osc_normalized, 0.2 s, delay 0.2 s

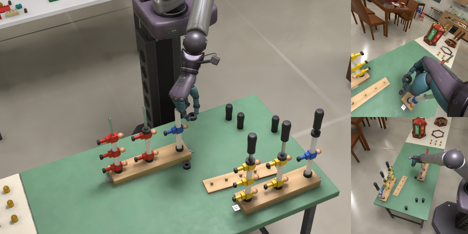R 596 -167 268, 29 12 -95, 39 -92 0, 15, tips 15 25 124, 15 64 126, 7 45 63, -10 43 56, -22 41 51. Base. Camera 1781 -709 1464, -68 28 -68, 41 91 -4

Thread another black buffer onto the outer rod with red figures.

[-0.135, -0.306, 0.088, -0.005, 0.001, -0.069, 0.99, 0.000, 0.000, 0.000, 0.000, 0.000, 0.000, 0.000, 0.000, 0.000, 0.000, 0.000, 0.000, 0.000, 0.000, 0.000, 0.000, 0.000, 0.000]
